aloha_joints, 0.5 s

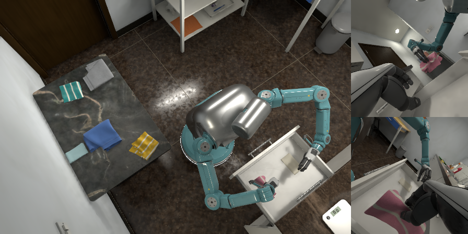R joints 88 25 -47 103 86 -90 -21, 539 -50 830, 4 -1 -100, 2 100 -1, 4, tips 15 30 124, 21 48 125, 4 49 125. L joints -49 118 39 97 33 49 47, 578 201 787, 23 -70 -68, -20 65 -74, 36, tips 15 -21 125, 21 -72 125, 4 -72 125. Torso joints 77. Base. Camera 407 -558 2409, -31 19 -93, 59 81 -3
[-0.864, 2.066, 0.684, 1.693, 0.569, 0.852, 0.818, 0.37, 0.015, -0.021, 0.125, 0.021, -0.072, 0.125, 0.004, -0.072, 0.125, 1.544, 0.443, -0.822, 1.804, 1.501, -1.575, -0.371, 0.04, 0.015, 0.030, 0.124, 0.021, 0.048, 0.125, 0.004, 0.049, 0.125, 0.077, 0.000, 0.000, 0.000]

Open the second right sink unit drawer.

[-0.852, 2.063, 0.671, 1.685, 0.557, 0.846, 0.830, 0.37, 0.016, -0.021, 0.125, 0.021, -0.072, 0.125, 0.004, -0.071, 0.125, 1.521, 0.421, -0.886, 1.787, 1.368, -1.515, -0.454, 0.00, 0.016, 0.040, 0.122, 0.020, 0.042, 0.122, 0.005, 0.046, 0.124, 0.077, 0.000, 0.000, 0.000]
